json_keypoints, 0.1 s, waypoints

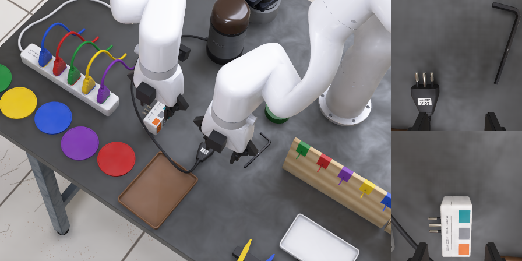R 421 63 90, 0 0 -100, -21 98 0, 53. L 389 233 77, -1 0 -100, -24 97 1, 53. Camera 934 574 1313, -38 -29 -88, -70 71 7
{"right": {"points": [421.0, 63.5, 209.5, 428.5, 27.8, 89.5, 412.9, 99.1, 89.5]}, "left": {"points": [390.1, 232.3, 197.1, 380.2, 268.2, 77.3, 397.7, 197.3, 76.9]}}

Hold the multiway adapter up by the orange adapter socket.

{"right": {"points": [420.8, 62.8, 208.9, 428.7, 27.4, 88.8, 413.1, 98.7, 89.0]}, "left": {"points": [389.9, 231.9, 192.3, 381.0, 267.4, 72.3, 398.3, 196.5, 72.3]}}
